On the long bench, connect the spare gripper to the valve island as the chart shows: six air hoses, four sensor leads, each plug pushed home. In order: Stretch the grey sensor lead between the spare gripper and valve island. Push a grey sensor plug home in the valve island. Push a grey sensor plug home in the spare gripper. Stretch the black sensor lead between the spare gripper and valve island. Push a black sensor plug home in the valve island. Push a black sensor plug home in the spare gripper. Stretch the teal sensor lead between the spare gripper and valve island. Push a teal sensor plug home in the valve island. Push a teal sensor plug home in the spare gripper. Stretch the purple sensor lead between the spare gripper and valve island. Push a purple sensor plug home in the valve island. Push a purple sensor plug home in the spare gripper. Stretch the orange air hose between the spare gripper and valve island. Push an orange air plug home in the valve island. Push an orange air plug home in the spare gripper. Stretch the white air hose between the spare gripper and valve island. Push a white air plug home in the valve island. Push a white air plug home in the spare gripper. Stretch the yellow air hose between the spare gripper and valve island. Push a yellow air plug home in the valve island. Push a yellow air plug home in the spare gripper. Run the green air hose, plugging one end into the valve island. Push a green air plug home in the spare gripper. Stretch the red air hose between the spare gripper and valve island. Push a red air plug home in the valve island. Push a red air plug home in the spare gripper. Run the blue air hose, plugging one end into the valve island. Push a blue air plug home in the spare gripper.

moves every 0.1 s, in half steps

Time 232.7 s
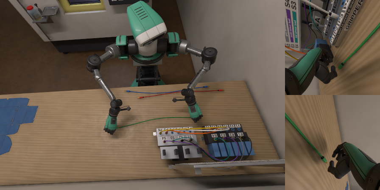C564 R432741299440579487520500402005t518533606i518561608m507543574r490540566l478539560e409684398 L585742319555583499502500600005t518467606i518438608m506457574r490460566l479461559e610691413

R529512501492498538500 L479514502499502472500
R524510501492498532500 L484512503501502476500
R513506501496498517500 L492506501500502485500
hold
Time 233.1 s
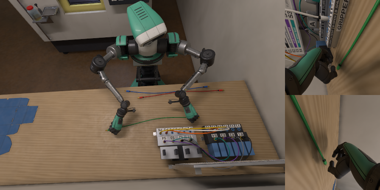C564 R436743299425565483522500402005t518533606i518561608m507543574r490540566l478539560e416683394 L583744320568573497504500600005t518467606i518438608m506457574r490460566l479461559e606691409

R499498503501500502500
R501498502
hold
hold
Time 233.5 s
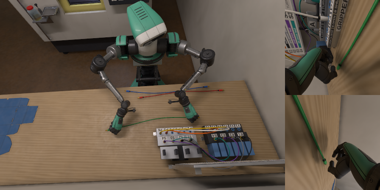C564 R436743299425564484522500402005t518533606i518561608m507543574r490540566l478539560e417683394 L583744320568573497504500600005t518467606i518438608m506457574r490460566l479461559e606691409

hold
R501498502 L499498503
R501496502 L500496504
hold
R499498503
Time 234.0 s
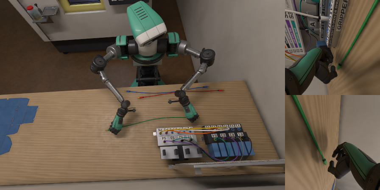C564 R436742299425564484522500402005t518533606i518561608m507543574r490540566l478539560e417683394 L583744320568573497504500600005t518467606i518438608m506457574r490460566l479461559e607690410

hold
L500502500
R501516502500496500500 L501516502e500500500
R500536504500492500500 L501536502500504500500e498506496
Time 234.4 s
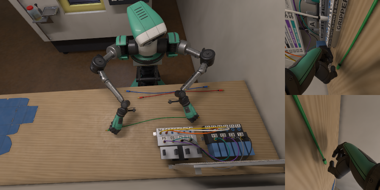C564 R436743299425564483522500403005t518533606i518561608m507543574r490540566l478539560e416683394 L583745320568573497504500600005t518467606i518438608m506457574r490460566l479461559e607690410

R498544505500492500500e485524500 L499542503e502508499
R497536503500494500500t500502500i500498500e482530499 L499536503500504500500t500499500i500502500e501512497
R499524503t500505500i500495500e488524498 L500522500t500495500i500505500
R498512501i500495500 L501512502
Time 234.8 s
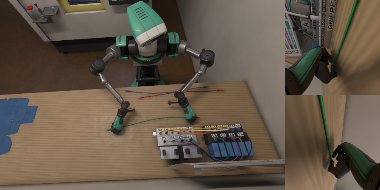C564 R436751300426564480527501404002t518535606i518559608m507543574r490540566l478539560e413688394 L583752320568573496506500600003t518466606i518440608m506457574r490460566l479461559e607692409

R500502500i501495500 L503504501i501505500
Ri501495500 Li501505500
Ri501494499 Li501505500
Rt500502500 Lt500498500i501505499
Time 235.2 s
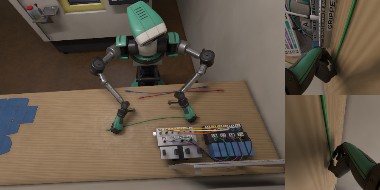C564 R436751300426564480527500404000t518537607i519555609m507543574r490540566l478539560e413688394 L583752320568573495506501600000t518463606i519444609m506457574r490460566l479461559e607693409

Rt500504499i501494498 Li500506499
Rt500502499i501497498 Lt499496500
Rt501511493i502489492m500500498r500500498l501500498 L501504502t499500500i500503499
Rt502519487i504482486m500500497r500500497 Lt501493496i502508495m500500499r500500499l500500499
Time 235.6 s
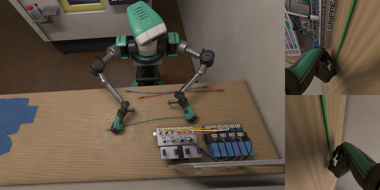C564 R436751300426564480527500404000t519537607i520554609m507543574r490540565l479539559e413689394 L583752320568573495506501600000t518463607i519445609m506457574r490460566l479461559e607693409

R500502500t502522485i504479483m500500497l501500497 Lt502484490i504516489m500500497r500500497l500500497
Rm500500497r500500497l501500497 Lt503477484i505522483
R500500500i505479484m500500497r500500497 Lm500500497r500500497l501499497
R504486505501502487500m500500497r500500497l500500498 L495490504501500513500t503479485m500500497r500500497l501499498
